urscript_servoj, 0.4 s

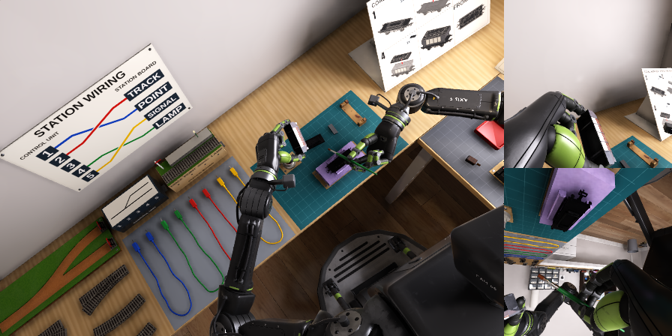R joints 40 47 -60 99 -43 65 -58, 369 -33 928, 0 94 35, -56 29 -77, 2, tips 14 39 124, 24 56 125, 6 56 125, -10 43 56, -22 42 51. L joints 31 45 -39 115 56 -32 46, 495 63 953, 12 -77 -63, -92 15 -36, 58, tips 16 4 124, 15 -93 127, 7 -45 63, -10 -43 56, -22 -42 51. Torso joints 398. Base. Camera 151 237 1825, 36 -4 -93, -51 -84 -16
servoj([0.6926, 0.8198, -1.0484, 1.7216, -0.7433, 1.1418, -1.0180]) # right
rq_move(250) # right
set_thumb([0.014, 0.039, 0.124]) # right
set_index([0.024, 0.056, 0.125]) # right
set_middle([0.006, 0.056, 0.125]) # right
set_ring([-0.010, 0.043, 0.056]) # right
set_little([-0.022, 0.042, 0.051]) # right
servoj([0.5332, 0.7846, -0.6878, 2.0039, 0.9695, -0.5553, 0.8000]) # left
rq_move(102) # left
set_thumb([0.016, 0.004, 0.124]) # left
set_index([0.015, -0.093, 0.127]) # left
set_middle([0.007, -0.045, 0.063]) # left
set_ring([-0.010, -0.043, 0.056]) # left
set_little([-0.022, -0.042, 0.051]) # left
set_torso([0.398])
set_base([0.000, 0.000, 0.0000])

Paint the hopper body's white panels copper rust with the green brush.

servoj([0.8532, 0.6464, -1.1787, 1.5360, -0.7401, 1.1453, -0.7225]) # right
rq_move(255) # right
set_thumb([0.015, 0.050, 0.120]) # right
set_index([0.023, 0.051, 0.123]) # right
set_middle([0.006, 0.050, 0.123]) # right
set_ring([-0.010, 0.043, 0.055]) # right
servoj([0.7630, 0.7311, -0.7354, 1.8562, 1.1158, -0.6301, 0.7485]) # left
rq_move(141) # left
set_thumb([0.017, -0.006, 0.126]) # left
set_index([0.015, -0.084, 0.128]) # left
set_ring([-0.011, -0.042, 0.056]) # left
set_base([0.000, 0.000, -0.0003])
